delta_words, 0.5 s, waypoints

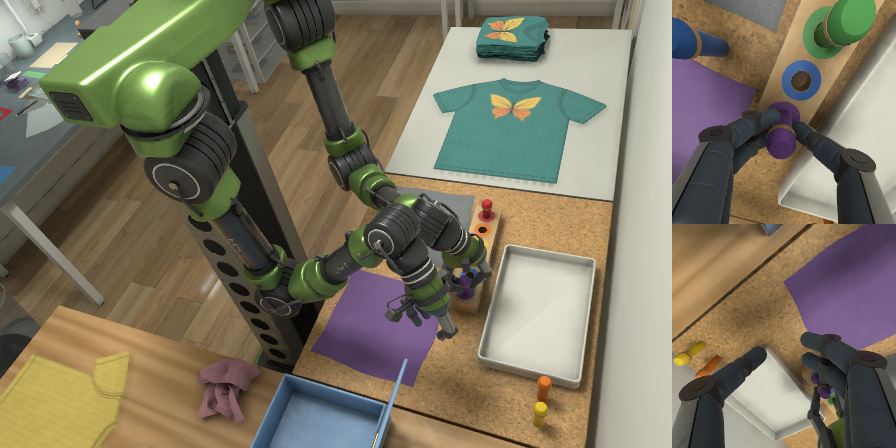R -4 913 535, 0 100 1, -62 -1 79, 34, tips 0 -26 145, 12 25 147, -12 25 147. L 83 1030 699, 1 100 0, 100 -1 -3, 12, tips 0 16 145, 12 -12 147, -12 -14 147. Camera 1096, -15 73 66, 98 20 0

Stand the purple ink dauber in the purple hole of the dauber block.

R right 0 open 1t500501500i500500500m500500500 L down 4 open 23t500511500i500487500m500490500
